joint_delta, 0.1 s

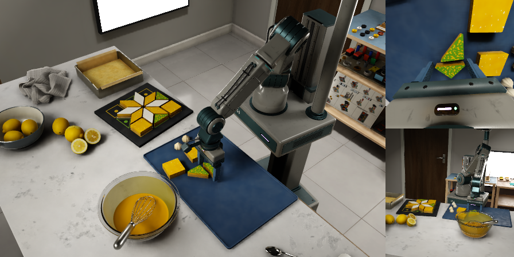R joints -58 35 -41 106 30 49 -2, 499 222 28, 1 0 -100, 6 -100 0, 81. Torso joints 510. Base. Camera 975 954 1004, -36 -65 -67, -87 49 1

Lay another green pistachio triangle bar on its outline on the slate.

R500501500499500500500482 B500500500
